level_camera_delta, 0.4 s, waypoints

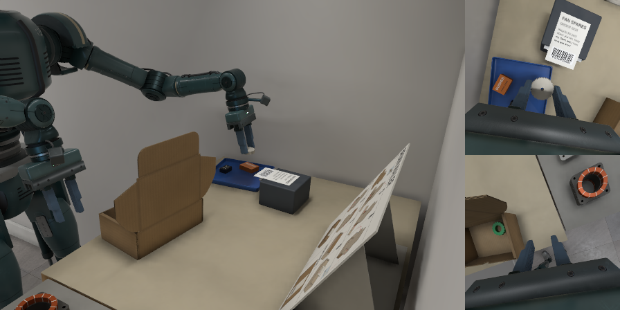R -329 422 724, 25 96 -9, -62 9 -78, 34. L 58 427 1144, 24 96 -12, -43 0 -90, 42. Base. Camera 1408, 1 37 93, 100 -3 0

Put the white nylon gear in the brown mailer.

R500500500 L400495394500521501490 B500500500
